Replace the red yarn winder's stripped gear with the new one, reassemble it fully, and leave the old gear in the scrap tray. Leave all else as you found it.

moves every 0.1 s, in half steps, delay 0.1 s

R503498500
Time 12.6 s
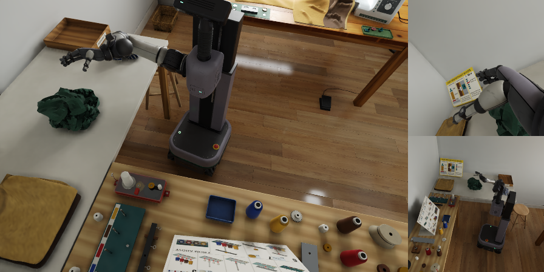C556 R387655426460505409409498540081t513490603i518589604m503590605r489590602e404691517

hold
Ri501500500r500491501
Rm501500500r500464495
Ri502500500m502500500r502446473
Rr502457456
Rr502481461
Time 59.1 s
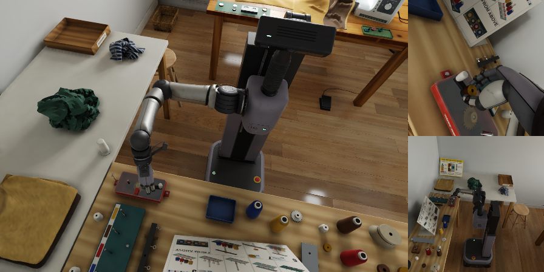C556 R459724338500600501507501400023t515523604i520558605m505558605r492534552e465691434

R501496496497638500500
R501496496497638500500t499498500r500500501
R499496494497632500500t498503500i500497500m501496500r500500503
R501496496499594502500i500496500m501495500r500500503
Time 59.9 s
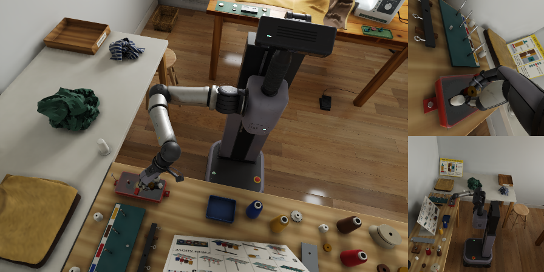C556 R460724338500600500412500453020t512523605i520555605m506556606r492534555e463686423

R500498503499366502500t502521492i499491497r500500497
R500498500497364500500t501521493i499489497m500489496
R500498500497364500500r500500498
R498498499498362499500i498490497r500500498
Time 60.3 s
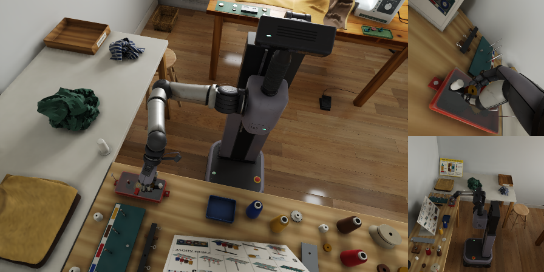C556 R460724338500600501467501406016t515526604i521554605m505555605r492534552e465691434

R498496499497370500500r500500498
R500496497497406500500
Rr500500498
hold
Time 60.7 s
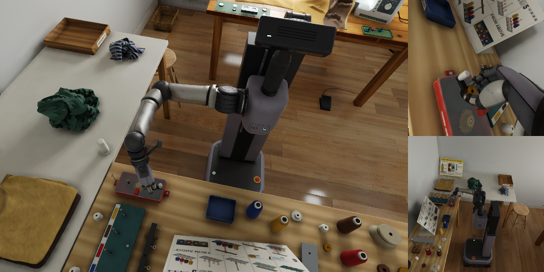C556 R459724338500600500540500408016t515526604i521554605m505554605r492534550e464689430

Rt498519493i498491497m500491496r500501498
hold
Rt498514495i498493498m500493497
Rt499505498i500498499m500498499
R501498498502508501500t500499500i500501500m500501500r500499501
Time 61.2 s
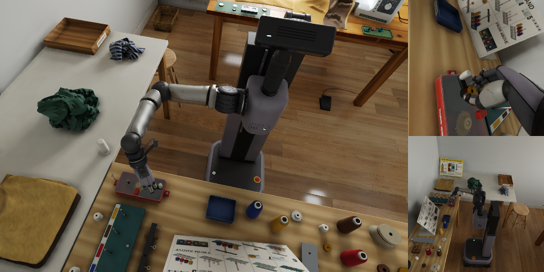C556 R459724338500600500546500411016t516525604i520554605m504554605r492535548e464689429

R503498500502546501500t500498500i500502500m500502500
R503498500502588501500t500497500i500503500m500504500
R504500501500622500500i500503500e507508540
R504498498497626500500t497500500i499496500m501496500r500500507
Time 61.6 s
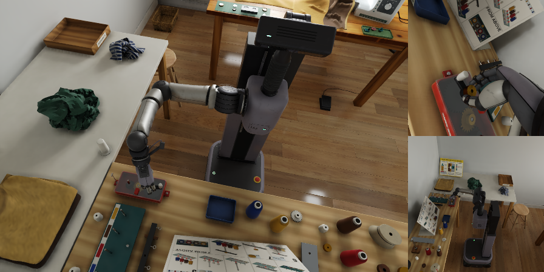C556 R459724338500600501517501401023t516522604i521557605m504557605r492534549e464690432

R504496498497590500500t497500500i499496500m501495500
R502496497497540500500i499496500
R500498500500470500500t499502500i500499500m500498499
R500500503500414500500t500508498i500497499m500496498r500500499
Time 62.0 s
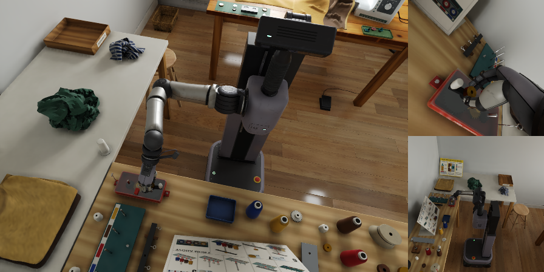C556 R460724338500600500470500405021t513521604i520554605m506555606r492534555e465690435

R500500503500380500500t501514496i499495498m499494497r500500497
R500496500498374499500t501515496i499493498m499492497
R500490500497408500500r500500498
R501486498i499493498m500492497r500500498
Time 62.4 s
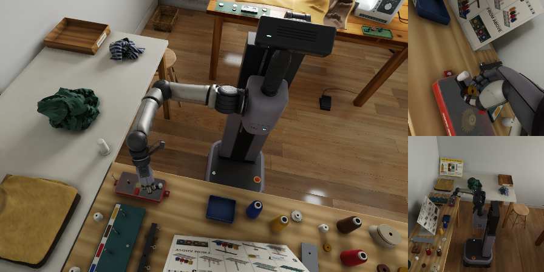C556 R459724338500600501535501406017t514525604i520554605m505555605r492534553e464689432

R501486498499484502500t499513496r500500498
Rr500500498
hold
Rt498513496r500500498
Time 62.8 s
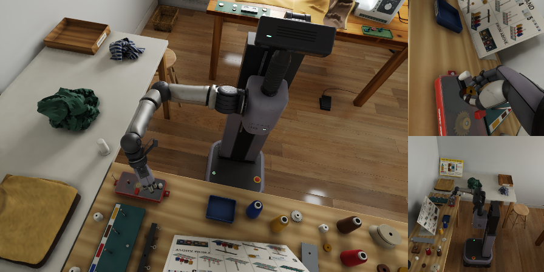C556 R459723338500600500547500412017t514525604i520554605m505554605r492534550e464688429

hold
hold
R502506501t500509497m500494498r500501499
R502512501t501510497
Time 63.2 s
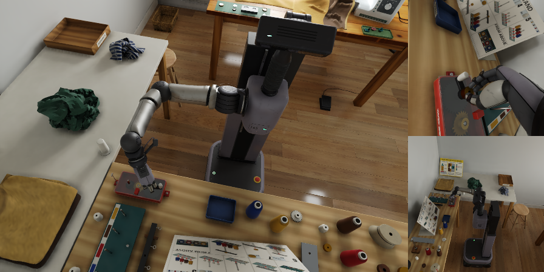C556 R459722338500600500547500412011t513529603i519551604m505553604r492534549e464688428

R502514501
Rr499501499
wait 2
R500500497500500500500
hold
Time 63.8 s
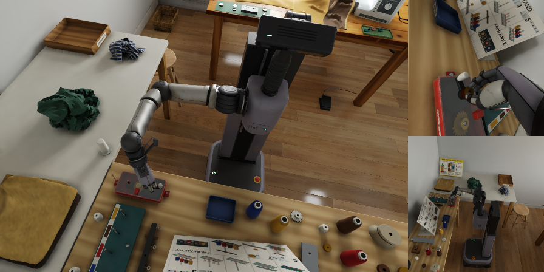C556 R459722338500600499547499412010t513529603i519551604m505553605r491536547e464688429

hold
hold
R501500498
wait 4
R502506501t500509497m500495498
R502512501503508500500t500502499i500502500m500500499r501499503
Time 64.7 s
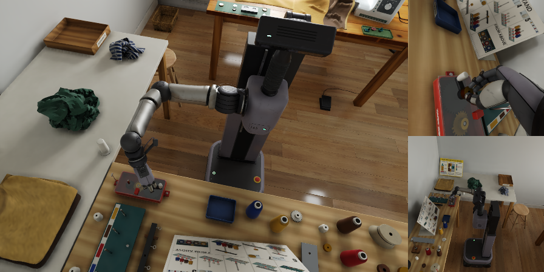C556 R459722338500600499547499412010t514528603i519551604m505552605r491536547e464688428

R502514501503546500500t499494500i500507501m500505500r501498507
R502514501503590500500t499491501i501508501m500506500r500500506
R502514501501622498500t500490502i501508502m501507501r500500505
R503512500498626499500t500497503i500498501m500497501r500500503
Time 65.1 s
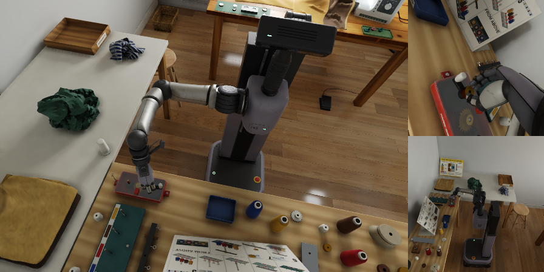C556 R459722338499600500517501401017t512528602i520557605m505557604r492535553e464689431

R503510500498592499500t501498503m500496501
R501512498498542499500t501499502i500494500m500495500
R500514500501472498500t502500502i500494500m500494500
R500514500503416500500t502501501i500494500m500499500
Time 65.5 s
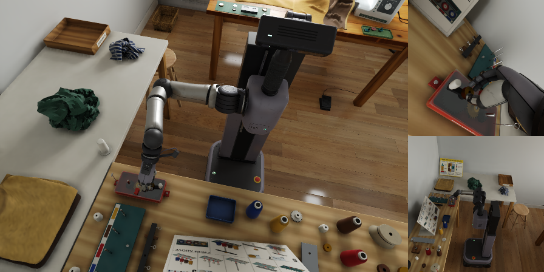C556 R460722338500600499470499404013t511529604i520554606m505554606r492534556e465690434

R499516502502380501500t502502501i500498500
R498514499500372500500t501500500i500497499m500497499
R498510499498406499500t501505498i499494498m500494498r500500498
R500504497
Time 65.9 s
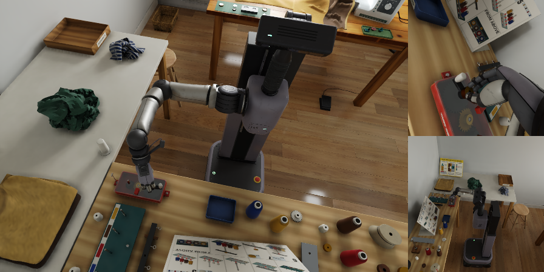C556 R459722338500600500534500406010t513530604i520551606m505554606r492534556e464689431

R500504500500484500500t500506498r500500497
Rt500508498m500495498
Rt500509497i499495498m500494498r500500498
hold
Rt500511496i499494498m500493497r500500498
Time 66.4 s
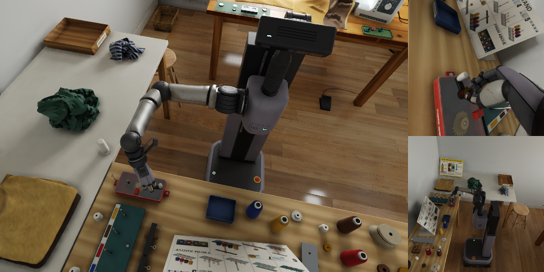C556 R459721338500600500546500411009t513529604i520549605m505553606r492534552e464688428

Rt501512496r500500498
R502510501t501513496i498493498m499492497r500500498
R502514501t501514495r500500498
R502516501
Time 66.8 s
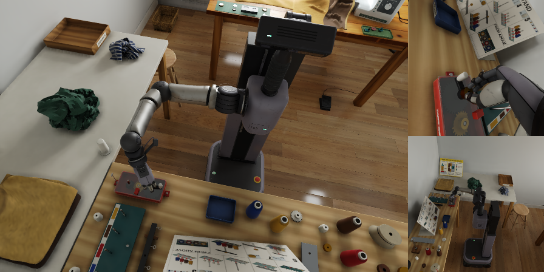C556 R459721338500600499546499411009t513529604i520549605m505552606r492534550e464688429

Ri499493497m500492496r500501498
hold
hold
R500500497500500500500
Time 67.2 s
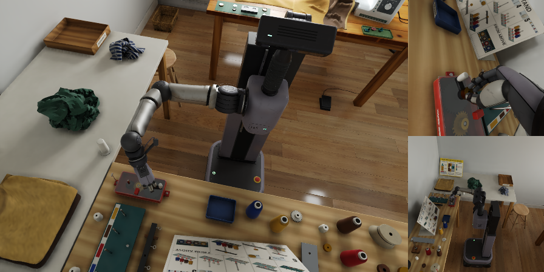C556 R459722338500600499546499411009t513529604i520549605m505553605r492535548e464688429

Rr500501499
hold
hold
R501500498
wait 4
R500508500t501513496i499494498m500493497r500500501
R500514500503508500500t500504498i499500499m500498498r500499504
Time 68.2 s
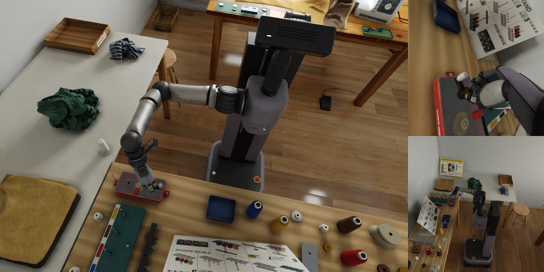C556 R459721338500600499546499411009t513529604i520549605m505552605r492536547e464688429

R502516501503546500500t500494500i500507500m500504500r500498506
R502516501503588500500t500491500i500509500m500506500r500500506
R503514500503622500500t500489501i500510501m500507501r500499505
R503512500500626500500t500493502i500503500m500496500
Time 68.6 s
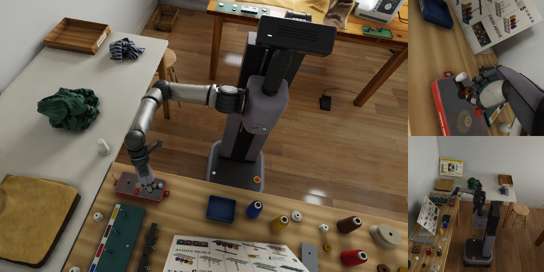C556 R459722338500600500526500403013t512529603i520554605m505555605r492535552e464689432

R501510498498592499500i500501500m500495500
R502512501498542499500m500495500
R502512501500472500500t501495502m500499500
R500514503503416500500t502501501i499498500m500497499r500500499
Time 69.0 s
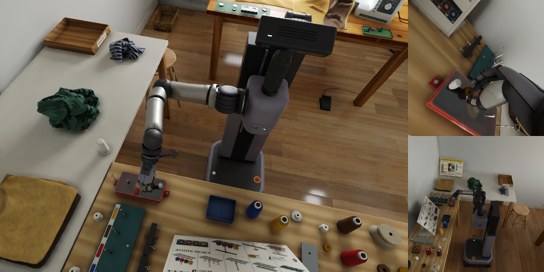C556 R459722338500600500470500405016t511528603i520558605m505554606r492534555e465690434

R499514502503380500500t502501500i499497499m500497498r500500498
R497512500500374500500t501502500i499496499m500496498
R498506499498406499500t500503499m500495498r500500498
R501502498t500504499i500498500r500500498
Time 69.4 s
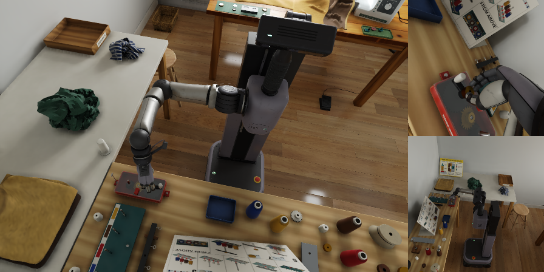C556 R459722338499600501526501403013t514529602i519555604m505554605r492534554e464689431

R501500498t500505499i500498500m500494498r500500498
Rt499507499i500498500r500500498
Rt500508498i500498500m500494498r500500498
Rt500509497i500498499m500493497r500500498
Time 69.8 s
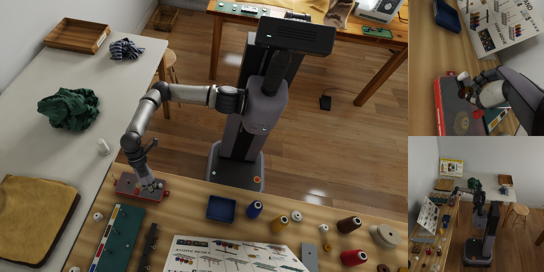C556 R459722338500600500546500411012t514529603i519553604m505553605r492534551e464688428

Ri500498499r500500498
R503504500r500501498
R503508500
R503512500r500501499
R503514500r500501499
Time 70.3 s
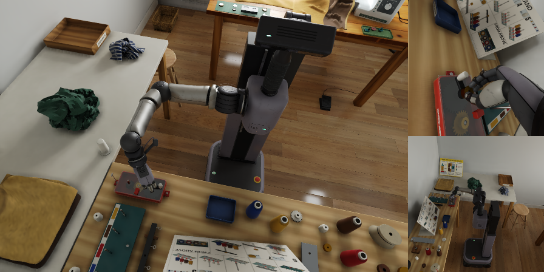C556 R459722338500600500546500411011t515529603i519552604m505553605r492535548e464688428

hold
hold
R500500497500500500500
hold
hold
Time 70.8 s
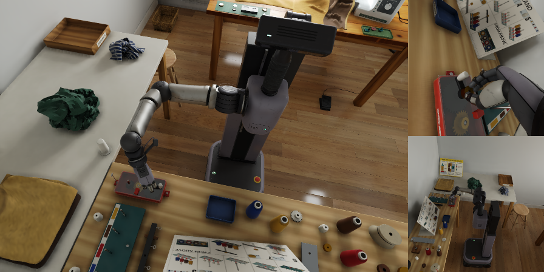C556 R459722338500600500546500411011t515529603i519552604m506553605r492536547e464688428

Rt499510497
hold
R501500498
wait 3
R503506500
R504512501500508500500t499505498i500501500m499496498r500500501
R504514501503544500500t498497500i500504501m500502499r500499504
R503514500503588500500t498491501i501507501m500505500
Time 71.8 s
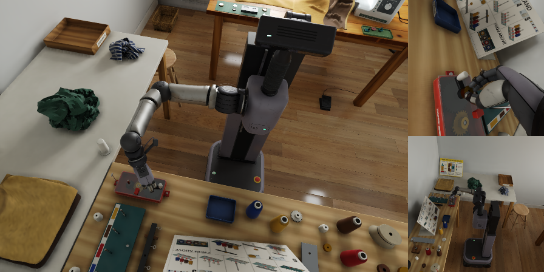C556 R459722338500600499545499411011t515529603i519552604m505553605r492536548e464689429

R503514500501620498500t499490502i501506502m500506501r500499505
R503512500498626499500t500493502i500498501m500502501r500499505
R503512500498592499500i500497500m500501500
R501512498498542499500t501494502i500494500
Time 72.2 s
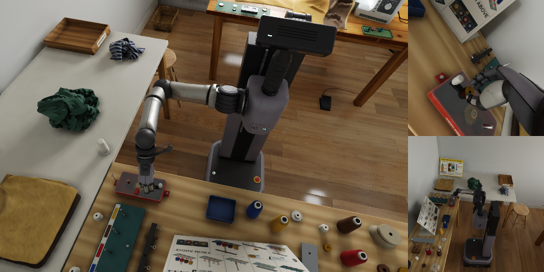C556 R460722338500600501488501401017t512528602i520558606m505558605r492534554e465690434

R500512500500472500500i500495500
R499512502503416500500t501494502i500495500
R499514502502380501500i500499500
R499512502500374500500t501500501i499497499m500498500r500500499
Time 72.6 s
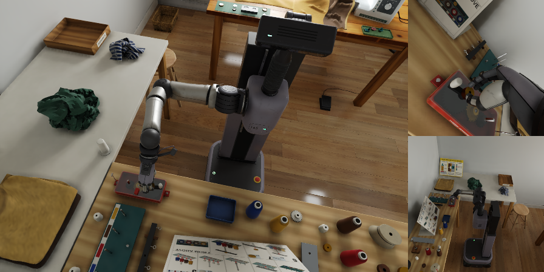C556 R460722338500600500488500401015t512528602i520552606m505558605r492534555e465690434

R499506502498408499500t501501500i499496498m500497499r500500498
R498502499498450499500r500500497
R500500500i499495499m500498500
Rt500502500r500500498
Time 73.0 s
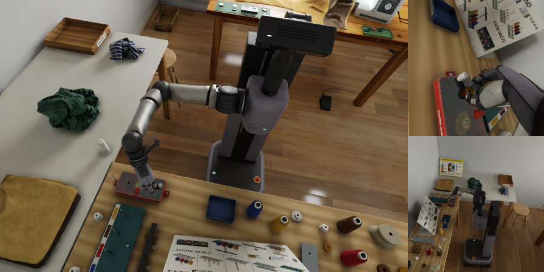C556 R459722338500600500545500411012t513529603i520551605m505556604r492534554e464689429

Rt500503500m500498500r500501498
Rt500505499i500497499
Ri500496498m500498499r500501498
R500504500t500506498m500498499
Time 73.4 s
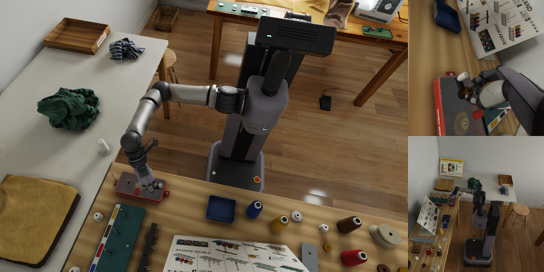C556 R459722338500600500546500411010t513529603i520550605m505554604r492535551e464689429

R500508500t500507498i499495498r500500498
R500514500t501508497i499494498m500497499r500501498
Rt501510497
Rr500501498
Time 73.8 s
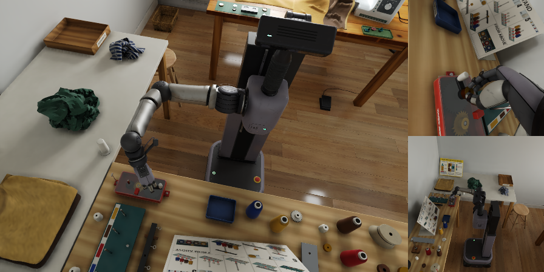C556 R459722338500600499546499411010t513529603i520550605m505554604r492536549e464688429

hold
hold
R500500497500500500500
hold
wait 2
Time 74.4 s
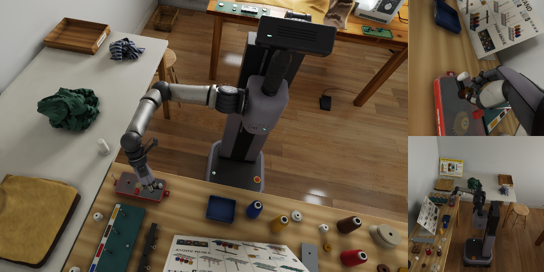C556 R459722338500600499546499411010t514529603i520550605m505554604r492536547e464689429

R501500498
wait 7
R501506498t500509497
R503512500503508500500t500506498i499497499m500499499r500499501
R503514500503546500500t499498500i499503500m500502500r500498505
R503516500503588500500t499492501i500508501m500505501
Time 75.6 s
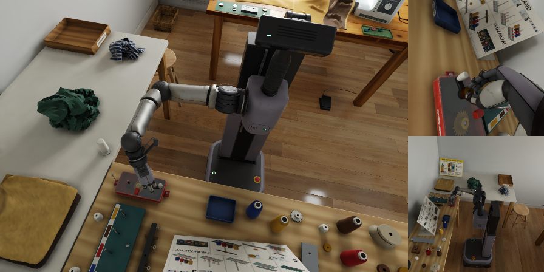C556 R459722338500600499544499410010t513529603i520550605m505554604r492536548e464689429

R501514498501620498500t500490502i500509501r500499505
R501514498500626500500t500494502i500499501m500498501r500499505
R501512498498592499500i500500501
R500512500498542499500t501495502i500500499m500495500
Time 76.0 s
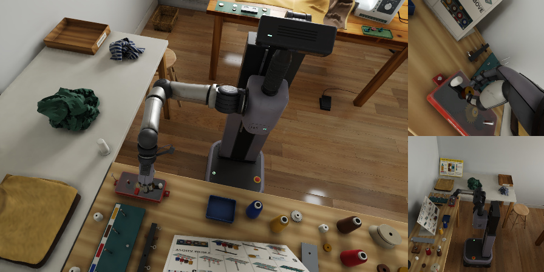C556 R460722338500600500480500402015t511528603i520555606m505556605r492534554e465690434

R502514501501472498500i500502500m500495500
R500514503503416500500m500495500
R499514502502380501500t501499501i500497500m500499499
R499514502500374500500t500502500i500495499m500497498r500501498
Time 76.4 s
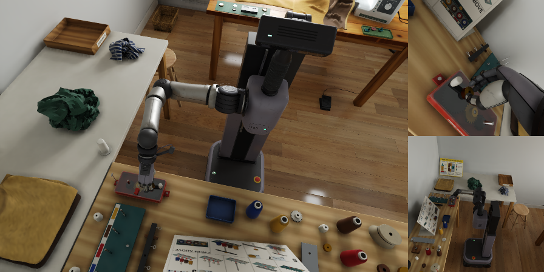C556 R459722338500600501498501400014t513528603i520556606m505553606r492533556e465691434

R500508500498408499500r500500498
R500502500498450499500t500501500r500500497
Rt500503499i499498499
Rt500504499i499498499m500496498r500500498
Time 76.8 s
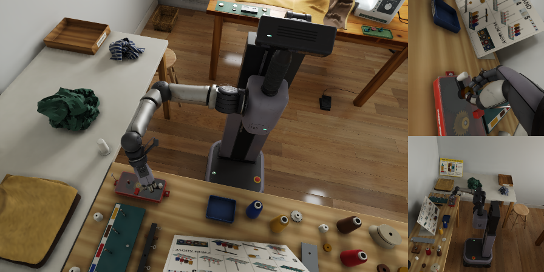C556 R459722338500600500546500411011t514529603i520552605m505553605r492534553e464689429

Rt500505498i499498499m500495498r500500498
Rt500506498i500498499r500500498
Rt500507498i500497500m499494498r500501498
Rt500508498r500501498
R503508500t500509497i499496499m499493497
R502514501
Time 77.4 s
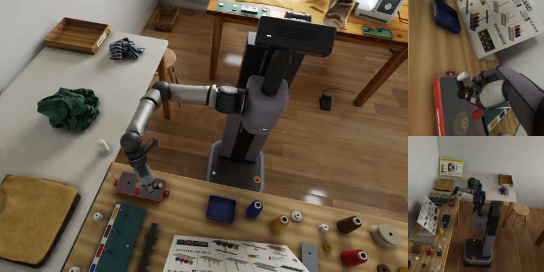C556 R459722338500600499546499411010t514529603i520551605m505553605r492535549e464689429

Rt500510496r500501498
hold
R500514500
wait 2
R500500497500500500500
hold
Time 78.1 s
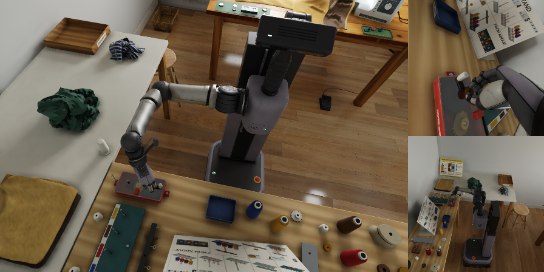C556 R459722338500600499546499411010t513529603i519551604m504552605r492536547e464689429

hold
hold
R501500498
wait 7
R500506500502500501500t500510497r499501499
R502512501503508500500t500507498i500499499m501497498r500500501
R502514501503546500500t499498501i500504501m501502500r500499504
